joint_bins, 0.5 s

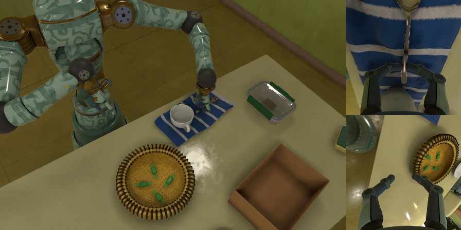R joints 78 25 -69 126 69 -100 58, 329 13 171, 27 19 -94, 77 55 33, 26, tips 0 -19 96, 0 18 96. L joints 26 74 -35 101 -107 81 38, 334 363 18, 0 0 -100, 95 31 0, 2, tips 0 8 85, 0 -5 84. Torso joints 400. Camera 889 -52 902, -52 28 -81, 43 90 4

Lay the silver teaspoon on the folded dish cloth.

128 128 128 128 128 128 128 81 128 128 128 128 128 128 126 124 126 123 124 124 126 14 128 133 130 128 123 130 128
